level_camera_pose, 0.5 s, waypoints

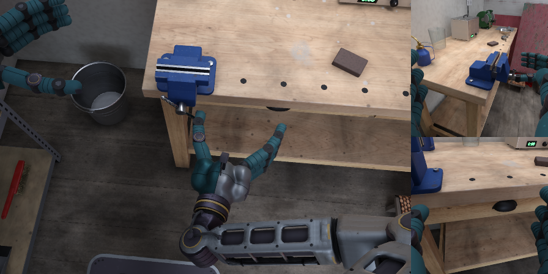R 90 947 415, 28 23 93, 96 -3 -28, 199, tips 0 -110 235, 37 117 235, 0 117 235, -37 117 235. L -339 743 542, 96 10 27, 28 -3 -96, 202, tips 0 120 232, 37 -117 234, 0 -117 234, -37 -117 234. Camera 1840, 0 92 38, 100 0 0
R523737354528523593596497472199t500500500i500500500m500500500r500500500 L415686385596510527528497404202t500500500i500500500m500500500r500500500

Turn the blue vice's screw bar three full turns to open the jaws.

R498732355529525592596494471201t500489496
